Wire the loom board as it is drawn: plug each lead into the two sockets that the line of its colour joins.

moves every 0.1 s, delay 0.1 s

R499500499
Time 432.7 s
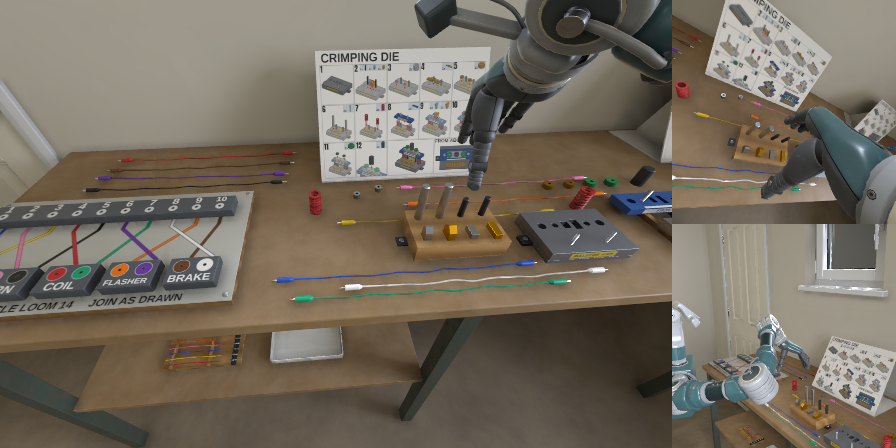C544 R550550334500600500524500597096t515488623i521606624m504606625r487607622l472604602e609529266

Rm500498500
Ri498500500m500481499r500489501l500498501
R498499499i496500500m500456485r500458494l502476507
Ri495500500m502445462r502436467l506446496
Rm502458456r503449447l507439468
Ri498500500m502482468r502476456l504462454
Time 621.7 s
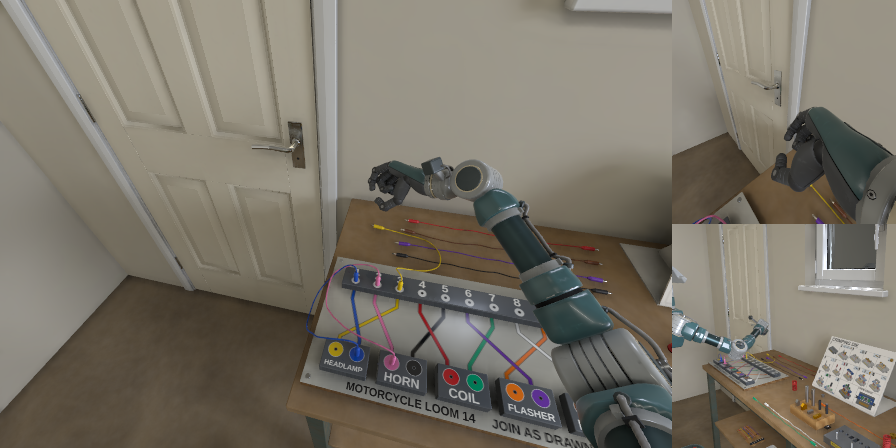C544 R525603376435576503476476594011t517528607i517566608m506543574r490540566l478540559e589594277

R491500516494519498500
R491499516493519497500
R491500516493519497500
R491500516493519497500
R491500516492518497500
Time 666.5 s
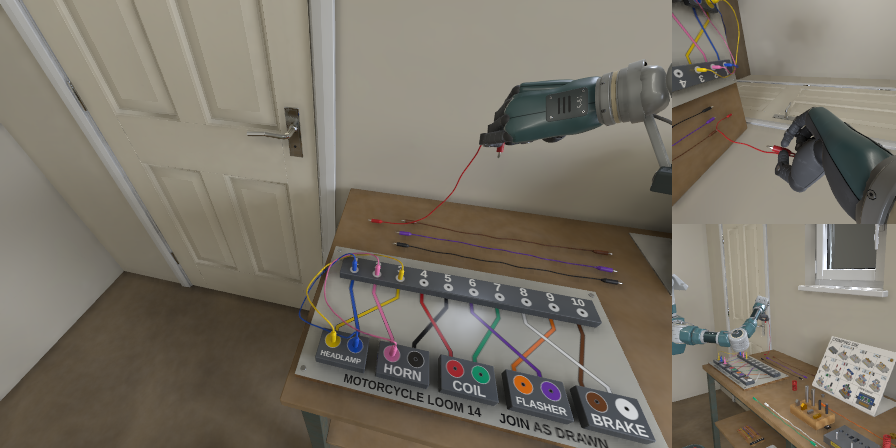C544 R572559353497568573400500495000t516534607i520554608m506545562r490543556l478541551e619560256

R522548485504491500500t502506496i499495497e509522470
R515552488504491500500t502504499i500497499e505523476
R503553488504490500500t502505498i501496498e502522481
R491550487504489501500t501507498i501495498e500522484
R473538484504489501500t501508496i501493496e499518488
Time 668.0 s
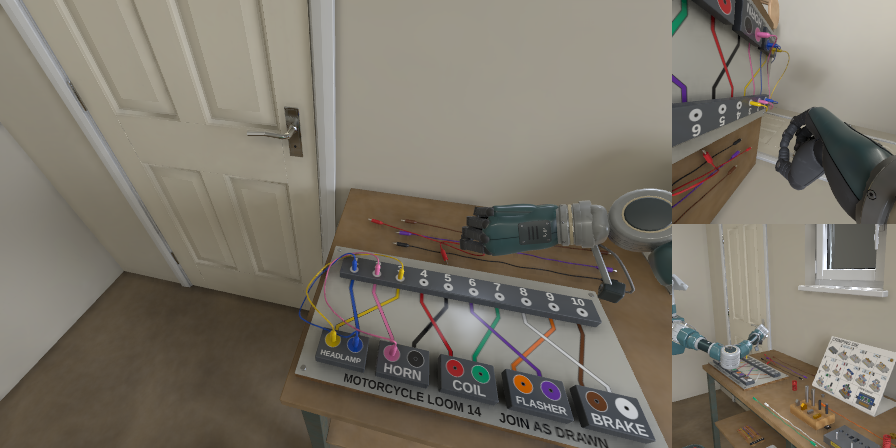C544 R565595340472559576406500465000t517539606i520550607m507544566r490542559l478541553e623577238

Rr500500501
hold
Rm500500501
Rt501502499
hold
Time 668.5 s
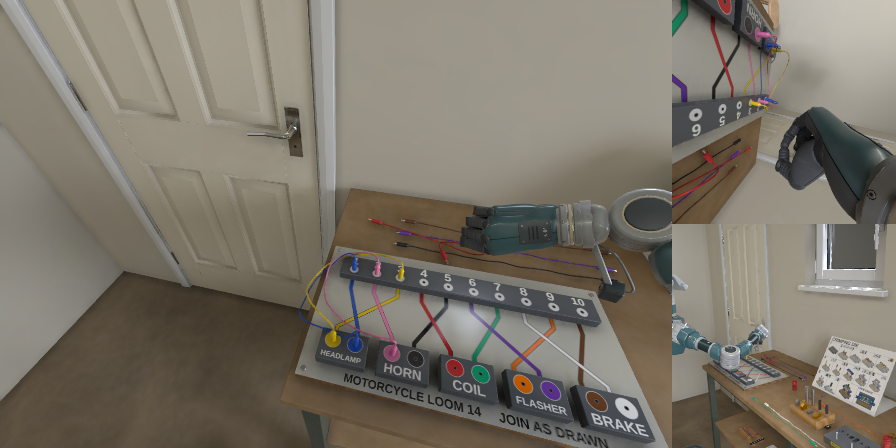C544 R565595340472559576406500465000t517539606i519551607m507544568r490542560l479540555e623577238

hold
hold
hold
hold
hold
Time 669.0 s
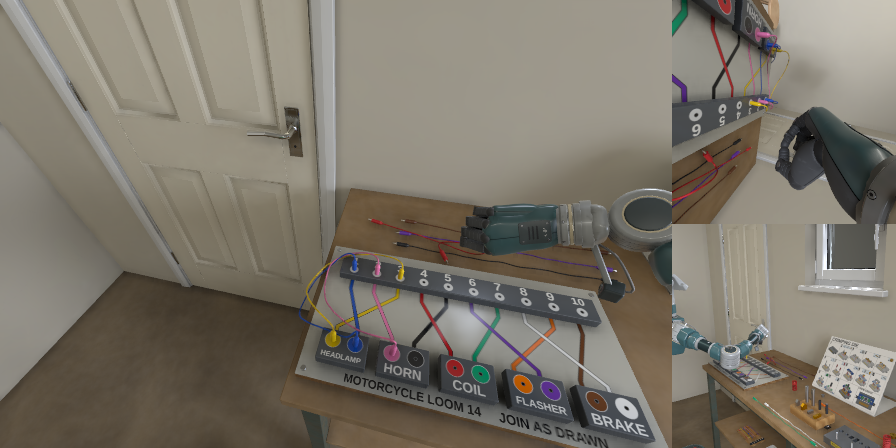C544 R565595340472559576406500465000t517539606i519551607m507544568r490542560l479540555e623577238

hold
hold
hold
hold
hold
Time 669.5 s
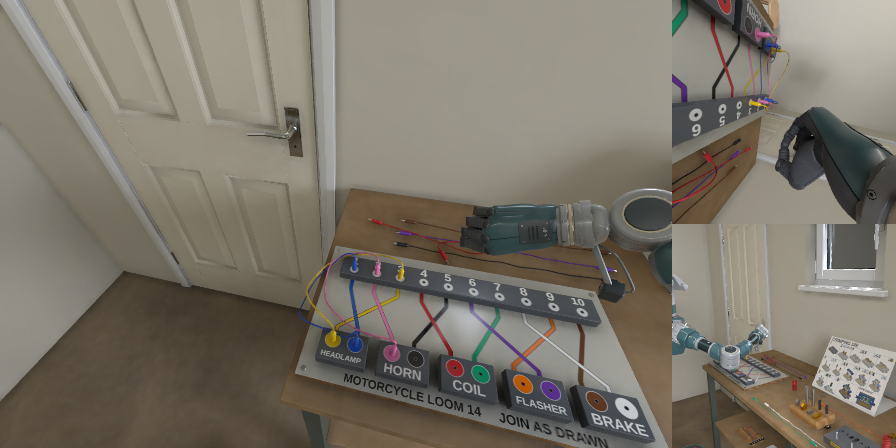C544 R565595340472559576406500465000t517539606i519551607m507544568r490542560l479540555e623577238

hold
hold
hold
hold
hold
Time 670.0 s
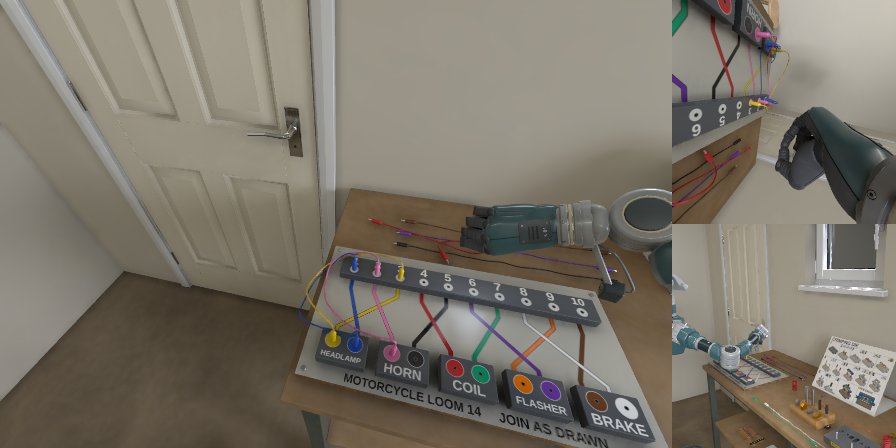C544 R565595340472559576406500465000t517539606i519551607m507544568r490542560l479540555e623577238

hold
Ri500498500
hold
hold
hold
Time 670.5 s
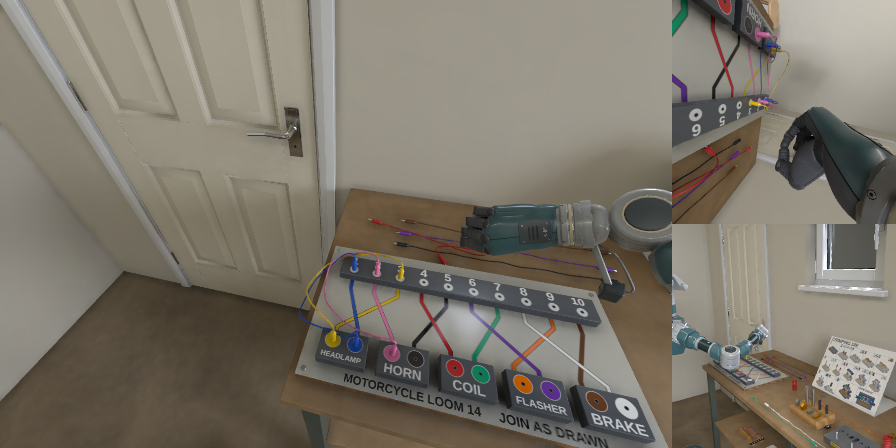C544 R565595340472559576406500465000t517539606i519550607m507544568r490542560l479540555e623577238

Rt501499500i500503500m500500502r500499502l500500502
Rt500493501i499510501m500499504r500498503l501499503
Rt500490501i498514500m499500505r500499505l501498503
Rm499499504l500499503
Rt500495500i499506500m500500502r500500502
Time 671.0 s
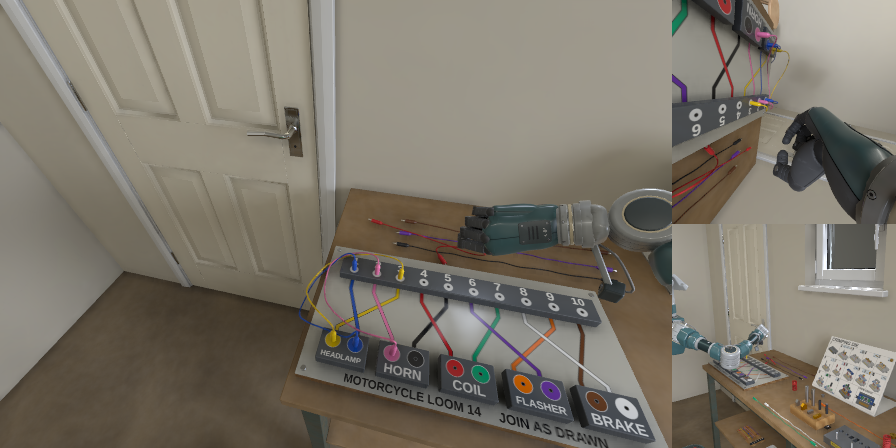C544 R565595340472559576406500465006t517531607i518561608m506543572r490540564l479539558e623577238

Rm500500501r500500501
Ri500501500
hold
hold
R498498499
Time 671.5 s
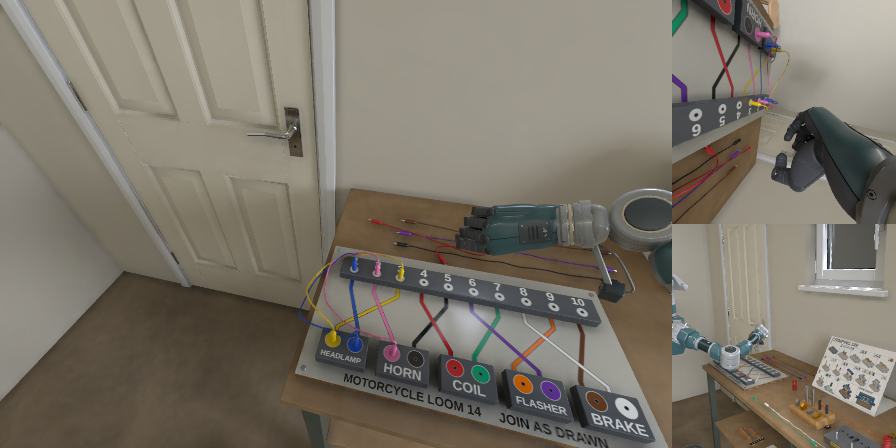C544 R565595340472559576406500465011t517528606i518565608m506543574r490540566l478539559e623577238

R497493501499501500500
R496488502497504501500
R494489505494509502500
R492493507491513503500
R490497509489515504500
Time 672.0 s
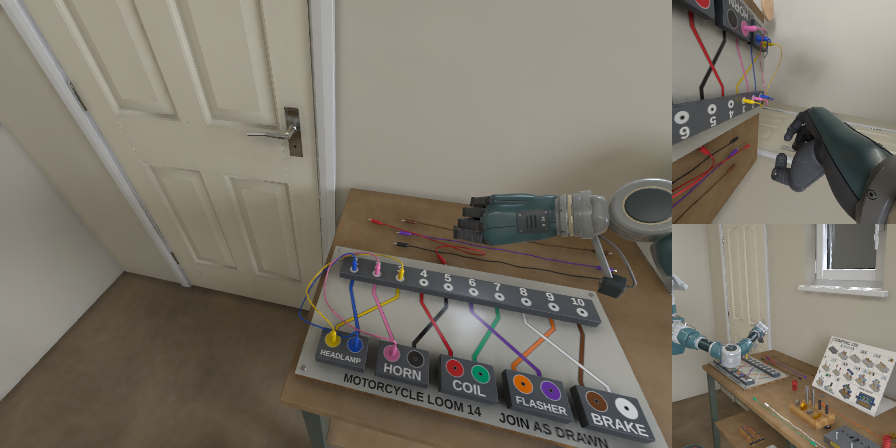C544 R564591341477563575404497473011t517528606i518565608m506543574r490540566l478539559e623576239

R490498510489516505500
R490499510489516506500
R490499510489516506500
R490499511489516507500
R490499511489516507500
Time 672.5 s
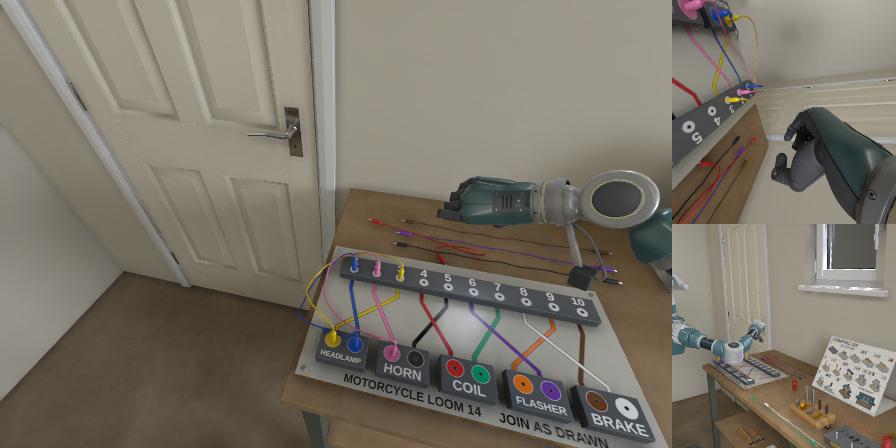C544 R560591347491575565401485503011t517528606i518565608m506543574r490540566l478539559e622573244

R491499511490516508500
R490499511490516508500
R490499512490516508500e496493513
R490499512491516509500
R490499512491516509500
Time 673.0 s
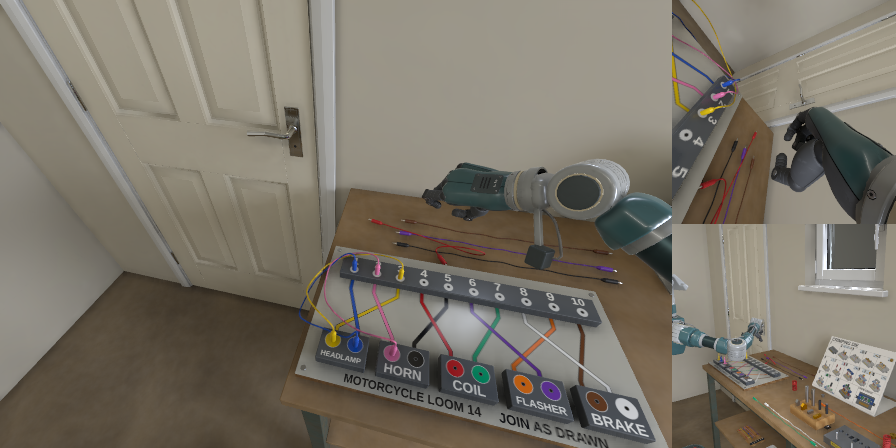C544 R557592353497585552409476534011t517528606i518565608m506543574r490540566l478539559e620571251

R490500511491516509500
R490499512492516509500
R490500512492516509500
R490499513492516509500
R490499513492516509500
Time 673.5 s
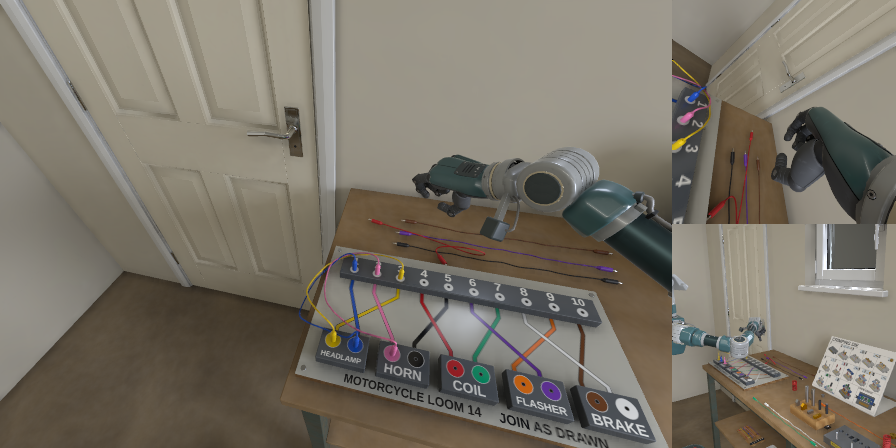C544 R552592359496592540428470562011t517528606i518565608m506543574r490540566l478539559e617570258

R490499512492516509500
R490500512492517509500
R491500512492517509500
R491500512492516510500
R491500512493516510500
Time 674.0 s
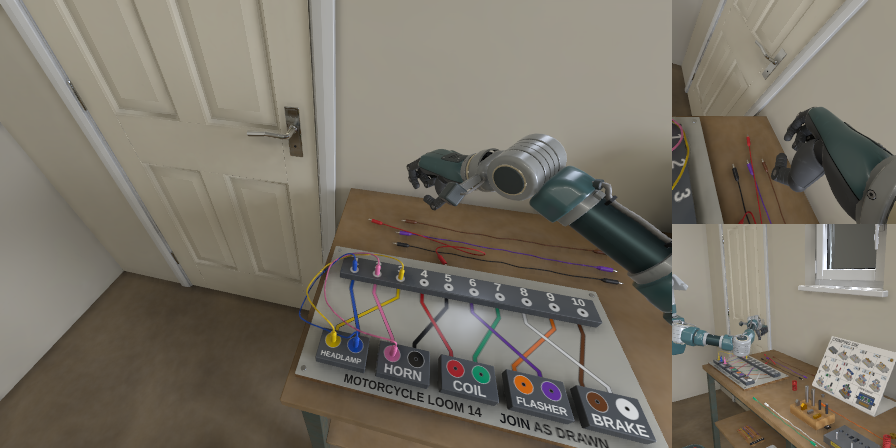C544 R548592365491596528454471584011t517528606i518565608m506543574r490540566l478539559e612570265

R491500512493516510500
R491500512492516510500
R492500512492516510500
R492501511493516510500
R493501510494516510500
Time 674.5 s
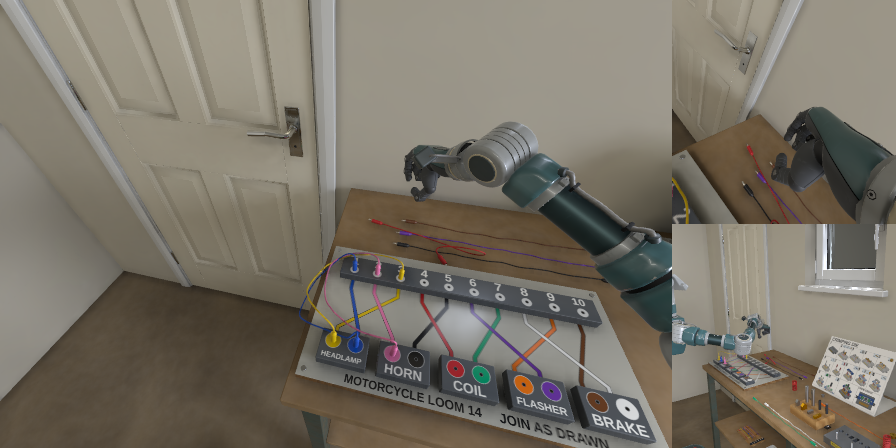C544 R544593371480596519485478596011t517528606i518565608m506543574r490540566l478539559e606572273

R493502509494516511500
R493503508494516511500e491502508
R494504507495516511500
R495503507496516511500
R495504506496516512500
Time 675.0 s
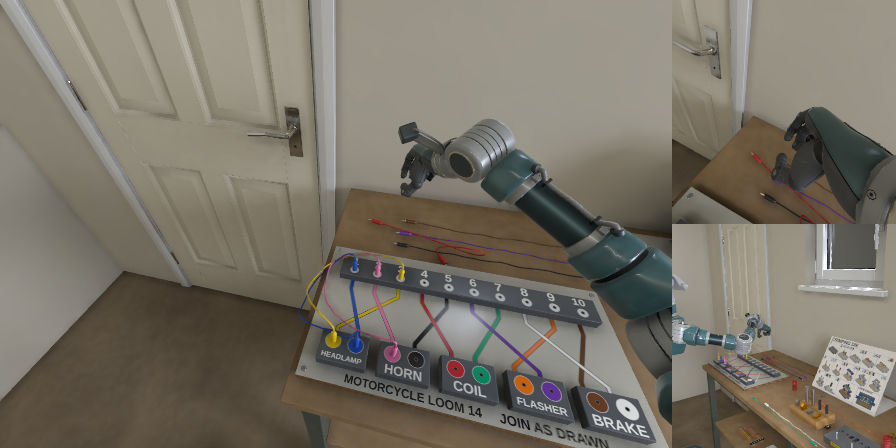C544 R541594376467593517517488598011t517528606i518565608m506543574r490540566l478539559e601573277

R495504506496516512500
R496506505497516512500
R495510505498515511500
R492525508499510507500
R491541511499504503500
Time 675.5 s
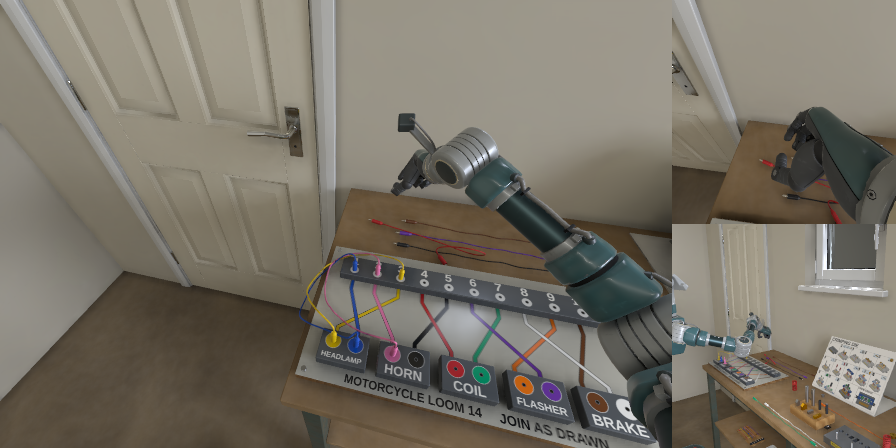C544 R538598379454585524545499590011t517528606i518565608m506543574r490540566l478539559e597578279

R493551508500501501500e490521499
R497550503e495520494
R499541499
R499529499
R498518499
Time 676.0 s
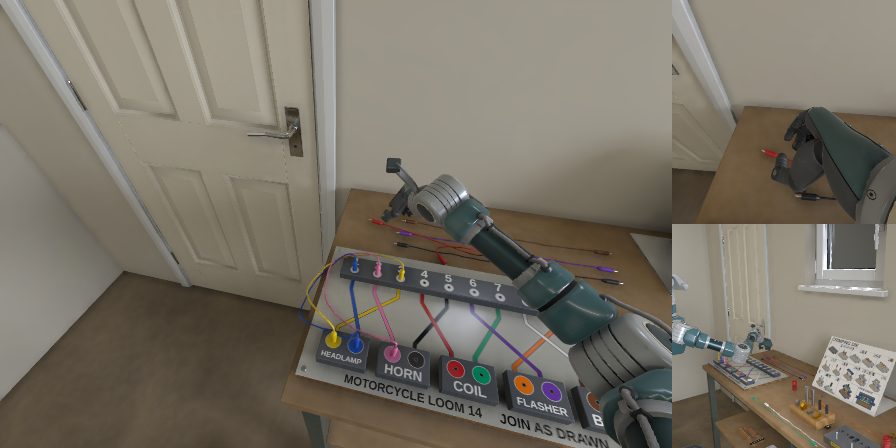C544 R536621382453585524546500589011t517528606i518565608m506543574r490540566l478539559e592588278

R499511500
R499505499
hold
hold
hold
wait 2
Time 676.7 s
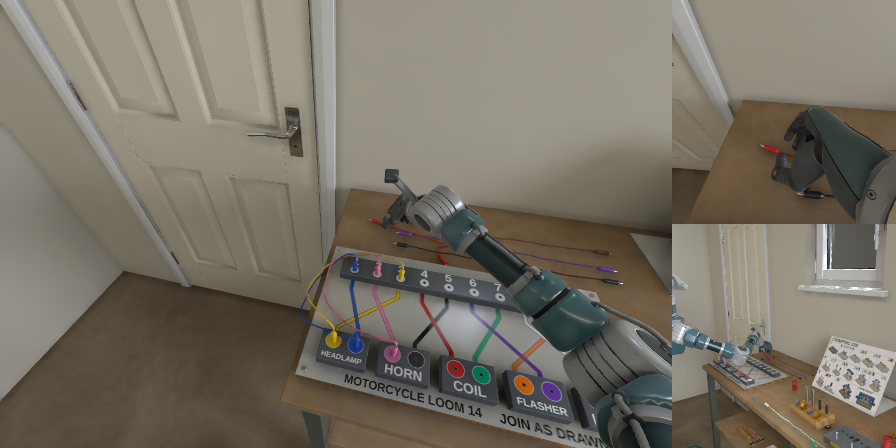C544 R536625382453585525546500589011t517528606i518565608m506543574r490540566l478539559e592591277

R498500500
R495506504500501500500
R492512508
R490517510500502500500
R490517509500502500500
R492515506
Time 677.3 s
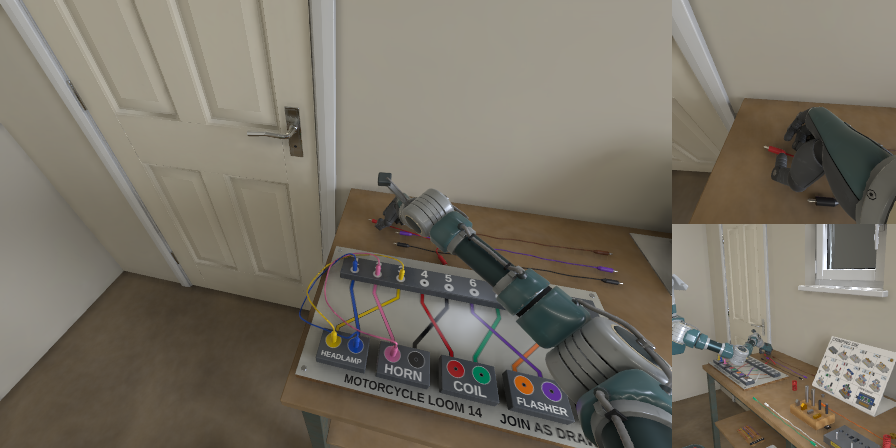C544 R534631386453585525548500588011t517528606i518565608m506543574r490540566l478539559e588593279

R496511503
R498508501
R499507500
R499505499
hold
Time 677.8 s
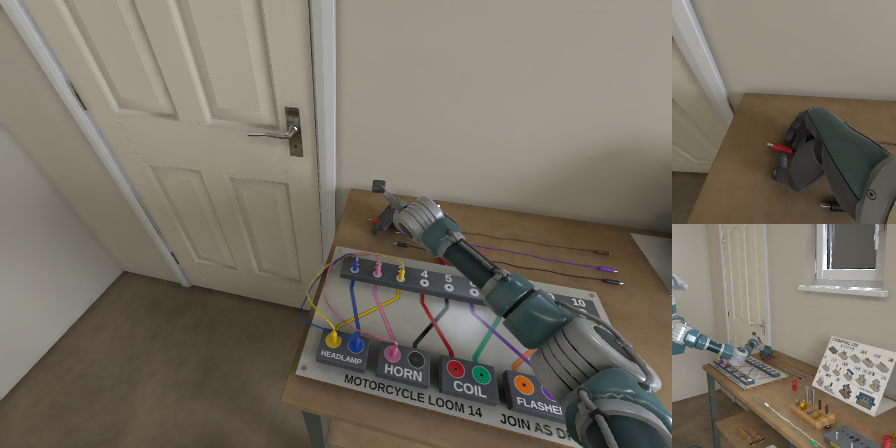C544 R532636387453585526548500588011t518528606i518565608m506543574r490540566l478539559e584595280

hold
Rt500502500i500498500
Rt500505500i501495500
hold
Ri500495500
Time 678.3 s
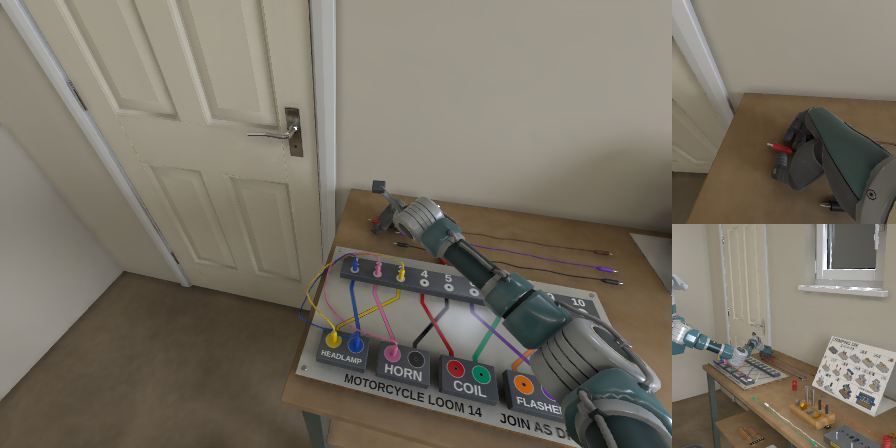C544 R532636387453585526548500588007t518531606i518563608m506543574r490540566l478539559e584595280

Ri500495500
Ri500495500
Rt499502500i500495500
Rt499503500i500495500
Rt500502500i501495500
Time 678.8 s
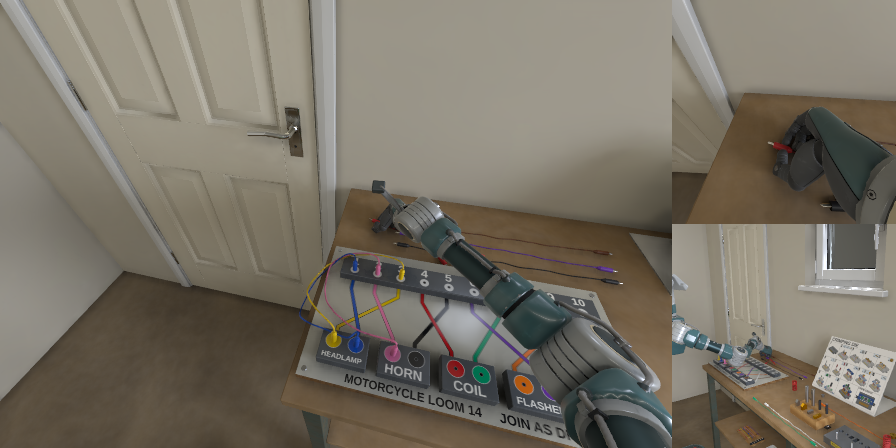C544 R532636387454585526548500588001t518534606i519556608m506543574r490540566l478539559e584595280

Rt500503498i501496498
Rt501508496i502492495m500500497r500500497l501501498
Rt501513494i502489493
Rm500500497l501501497
Rm500500497r500500497
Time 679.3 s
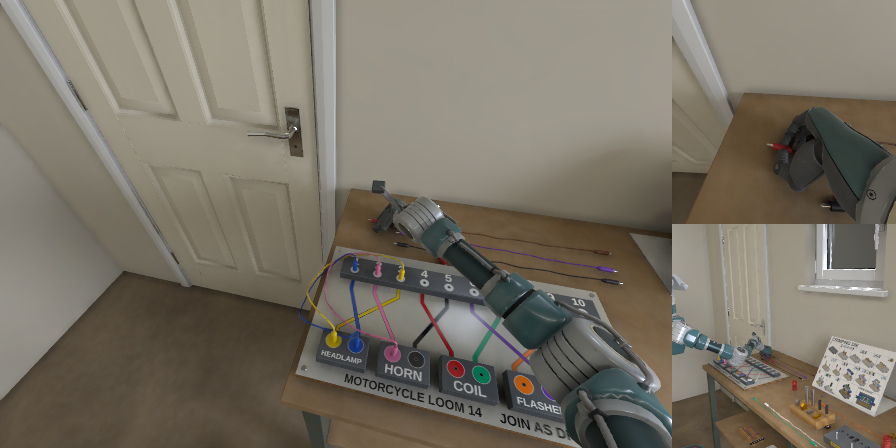C544 R532636387454585526548500588000t518535606i519555608m506543571r490540563l479540557e584595280

R499501499m500500497l500500498
R499498499m500500497r500500497l500500498
R499494499
R499488499t501510495i502490494m500500497r500501497l500501498e503493503
R499483499t501507497i501493496m500500497l500501498e504491504
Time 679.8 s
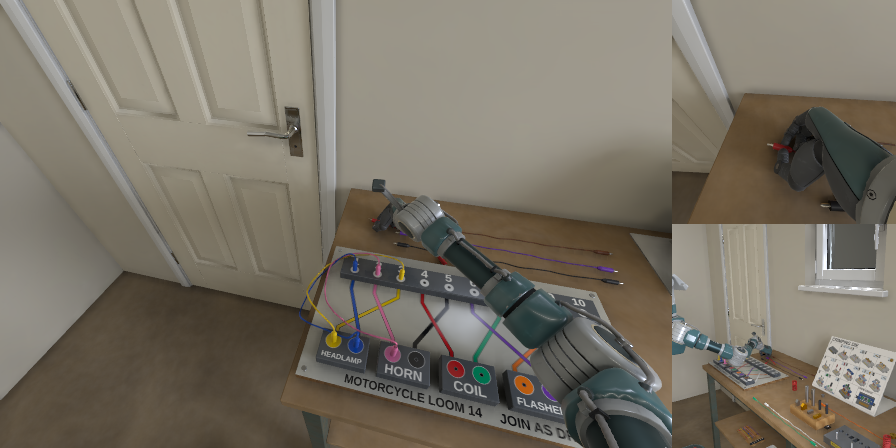C544 R532635387453585525548500588000t518536606i519555608m506543567r490540560l479540554e584595280

R499482499t501505497i500494496m500500497r500501497l500501498e503491504
R498484499m500501498l500501498
R498489499m500501498r500501498
R499495499
hold
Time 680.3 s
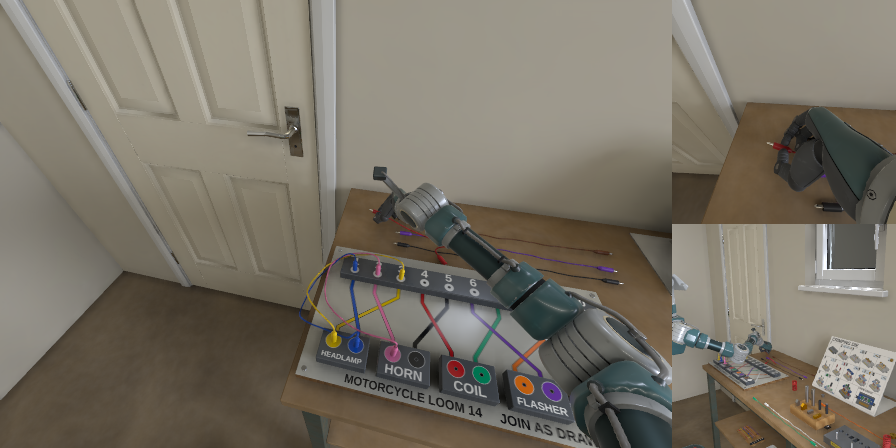C544 R532628387453585526548500588000t518535606i519555608m506544563r490542556l478542551e586591281

hold
hold
hold
R501491497499496497500
R503480495498492495500
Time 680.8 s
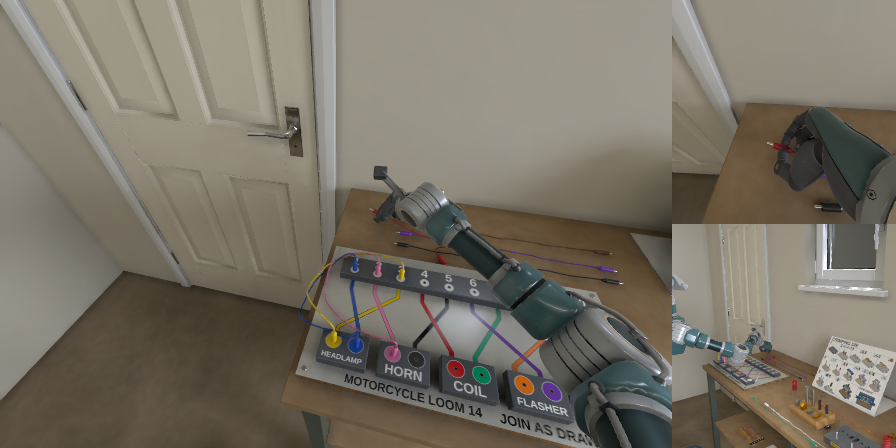C544 R532627387453585525548500588000t518535606i519555608m506544563r490542556l478542551e586591281

R506468493497488492500m500501500r499501500
R506463491496485490500i501495497
R507459490496484489500i501494497
R507459490497483489500
R507459490498483489500
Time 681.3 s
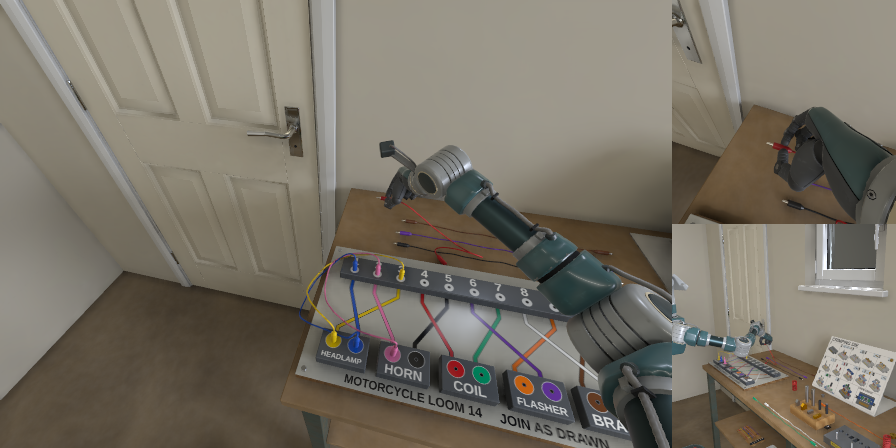C544 R536611383463592510526500596000t518535606i520555608m506545563r490543556l478542551e591580283

R507458489499483489500e506470505
R507458489499483488500e506469503
R507458489500483488500
R506460489500483488500
R507459489501483488500
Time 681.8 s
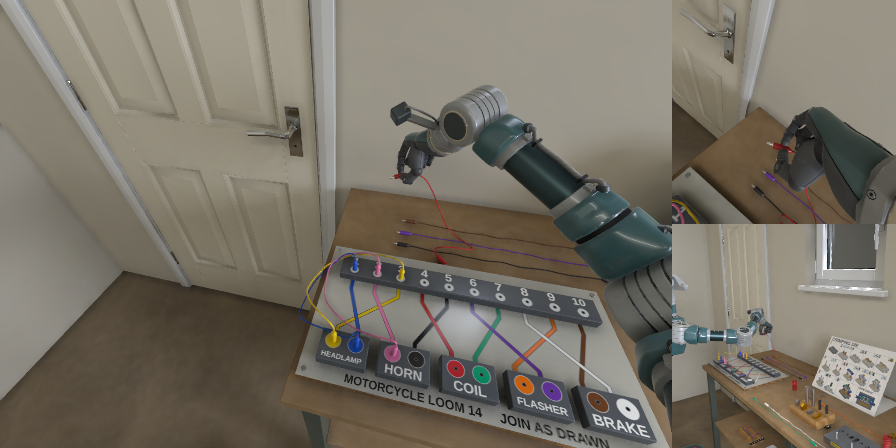C544 R541590377481598500496499600000t518535606i520555608m506545563r490543556l478542551e594565285

R507459488502483489500
R507459488502483489500
R507460488503483489500
R507459488504483489500
R507460487505483489500e502476498
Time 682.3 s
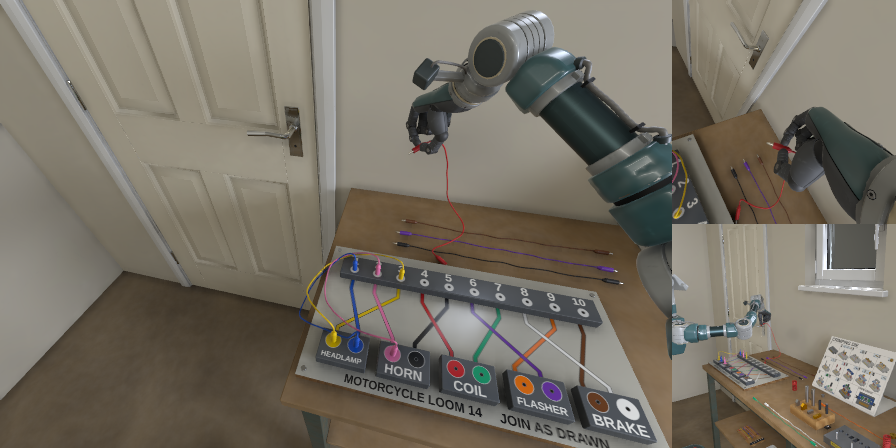C544 R546569372501600501466500594000t518535606i520555608m506545563r490543556l478542551e595553285

R507460487505483489500e502476497
R507460487505483490500e501478497
R507460487506483490500e503481494
R507460487507483491500
R508459486508483491500
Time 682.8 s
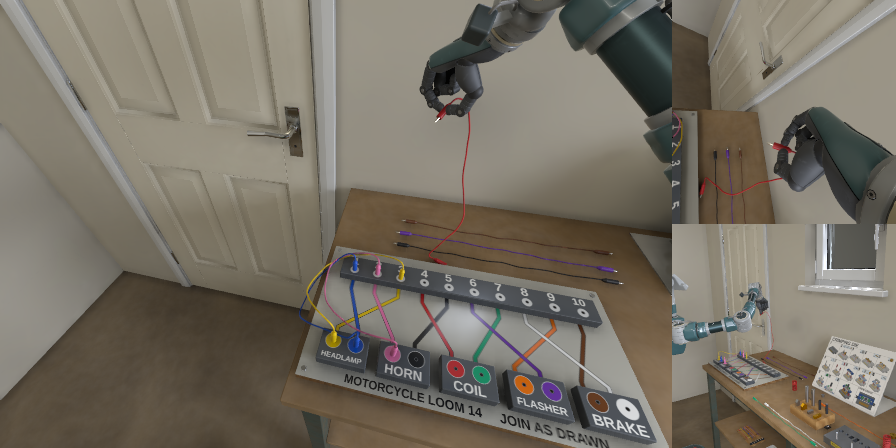C544 R551549367517598513439500579000t518535606i520555608m506545563r490543556l478542551e597542282

R508460486508484492500
R507461487508484492500
R504464490509483492500
R500467493509483493500
R497473497509484494500
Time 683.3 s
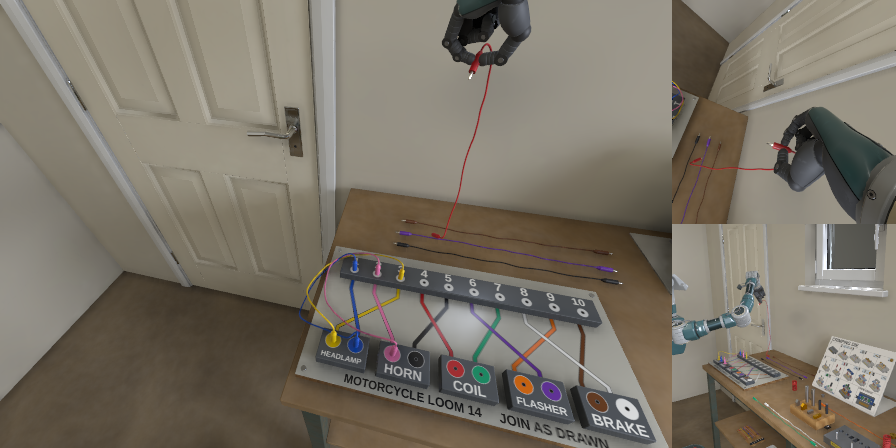C544 R555529362523591533418499557000t518535606i520555608m506545563r490543556l478542551e598534280

R492477500509486495500
R486482506507488496500
R479484511506491497500
R473488515505493498500
R471493517504494498500
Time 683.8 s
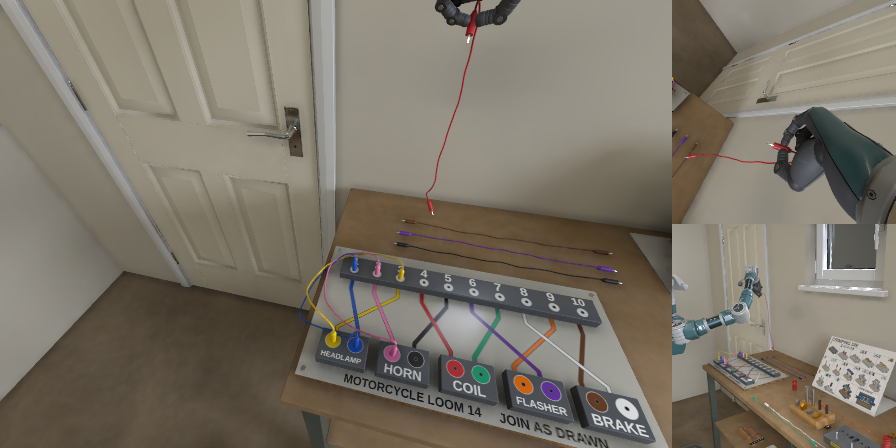C544 R549518366520585549408499538000t518535606i520555608m506545563r490543556l478542551e593530282

R472498518504495498500e479494512
R473501519504495499500e480496511
R473501519504495499500
R472501519504495499500
R471501518504496499500
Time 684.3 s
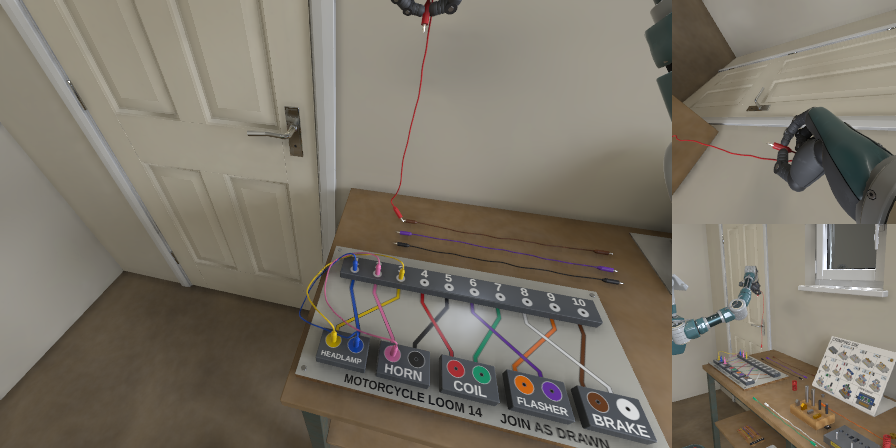C544 R536518376517581556404500529000t518535606i520555608m506545563r490543556l478542551e582527288

R471501518503496499500
R472500518503495499500
R472500519504495499500
R472501519504495499500
R472502518504495499500
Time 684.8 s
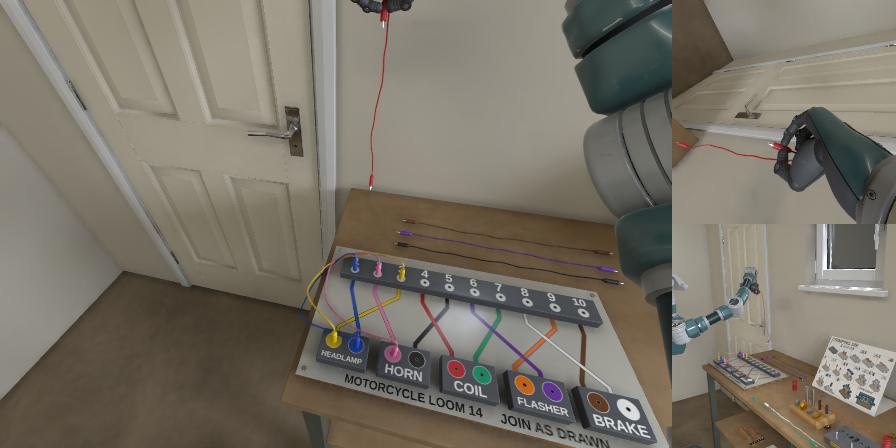C544 R522518386513577562402500521000t518535606i520555608m506545563r490543556l478542551e569525293

R474501516504496499500
R478500514503497500500e471491501
R486500508502498500500
hold
hold
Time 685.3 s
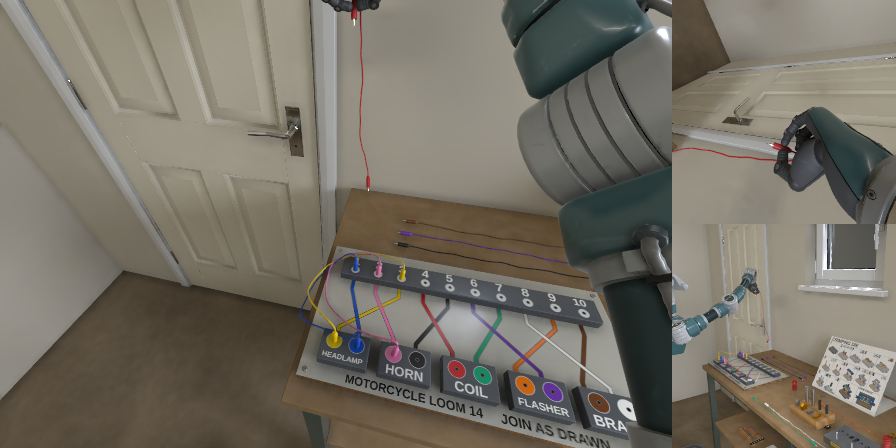C544 R512519394510574566401500515000t518535606i520555608m506545563r490543556l478542551e555522295

hold
hold
hold
R503508495
R509518492
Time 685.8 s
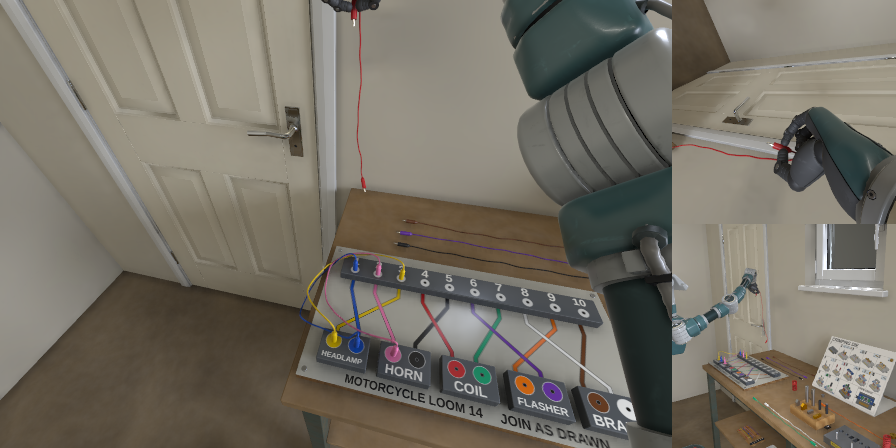C544 R512519394510574566401500515000t518535606i520555608m506545563r490543556l478542551e555522295

R517531488
R521537484
R527539480e551536491
R532535476t502507497e550532486
R538526472t502508496i501492495e548525482
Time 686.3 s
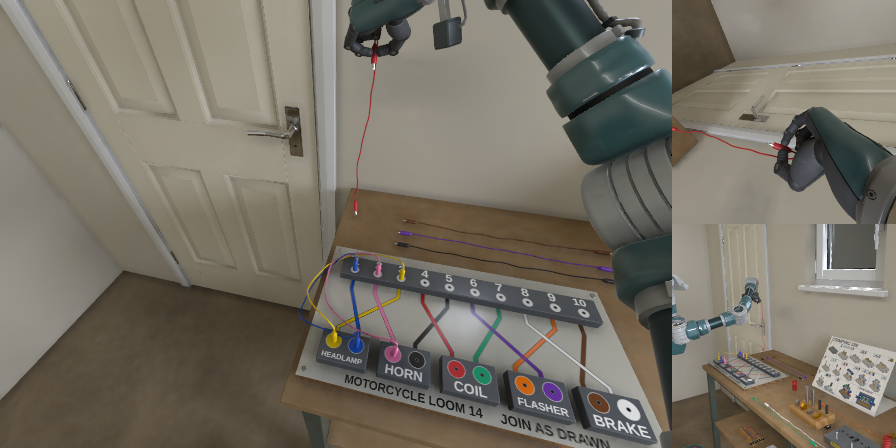C544 R523535386510574567401500515000t518535606i520555608m506545563r490543556l478542551e575536294

R541518470t502509496i501491495
R543513469t501510495i501490494
R544514469500499499500t502511494i501489493
R543517470501497499500t502512494
R542521471502495499500
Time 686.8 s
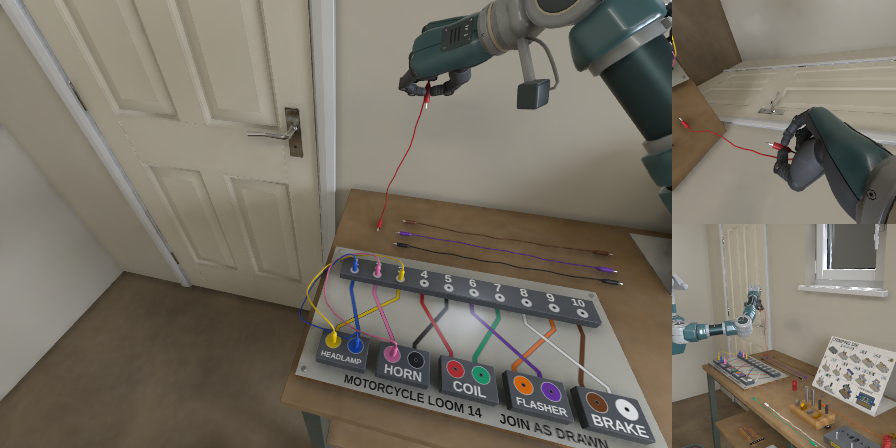C544 R545545371510573567401500514000t518535606i519554608m506545563r490543556l478542551e599549282

R541526472503493499500e534526462
R540530473505492500500e531527460
R538532474505491500500e527527459
R537534475505490500500t501510495e522526460
R536535476505490499500t501509495i502491494e519523459
